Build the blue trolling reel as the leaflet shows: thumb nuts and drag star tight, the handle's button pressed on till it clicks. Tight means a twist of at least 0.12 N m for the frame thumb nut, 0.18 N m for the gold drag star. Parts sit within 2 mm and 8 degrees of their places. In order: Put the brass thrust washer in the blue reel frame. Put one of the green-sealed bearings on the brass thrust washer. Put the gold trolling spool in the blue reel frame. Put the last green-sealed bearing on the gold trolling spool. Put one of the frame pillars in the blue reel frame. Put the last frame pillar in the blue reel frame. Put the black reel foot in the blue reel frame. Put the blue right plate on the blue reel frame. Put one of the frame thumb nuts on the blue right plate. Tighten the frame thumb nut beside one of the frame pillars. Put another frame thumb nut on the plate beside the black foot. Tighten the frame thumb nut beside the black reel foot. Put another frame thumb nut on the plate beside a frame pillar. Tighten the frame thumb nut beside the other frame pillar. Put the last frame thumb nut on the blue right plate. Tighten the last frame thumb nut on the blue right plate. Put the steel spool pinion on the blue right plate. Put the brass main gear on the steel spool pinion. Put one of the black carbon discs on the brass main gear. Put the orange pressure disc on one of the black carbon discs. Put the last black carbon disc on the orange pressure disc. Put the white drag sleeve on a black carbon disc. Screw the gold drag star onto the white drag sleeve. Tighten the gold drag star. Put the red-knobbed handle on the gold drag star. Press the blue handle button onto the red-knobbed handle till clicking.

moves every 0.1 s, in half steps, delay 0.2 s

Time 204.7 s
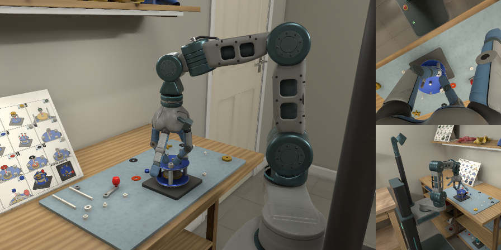C518 R490593465500600500402500519009t500486657i624500638m500514658r376500638e558510449

R500502500501490498500t500504498m500495497
R500504500501554498500t500509495i498500502m500487492r502500502
R500504500500600500500t500513492i494500505m500480488r506500505
R500502500500622500500t500515492i493500506m500479487r507500506
R500502500498626499500i493500506r507500506e498506503
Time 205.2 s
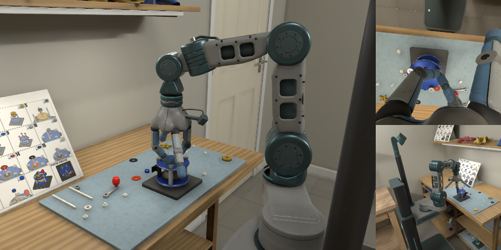C518 R490593465500600500400500491000t500492657i623500639m500509657r377500639e558510449

R500502500500626500500i493500505r507500505
R500504500500626500500i493500505r507500505
R499504502500626500500i493500505r507500505
R499504502499626502500i493500505r507500505
R500504500499626502500i493500505r507500505
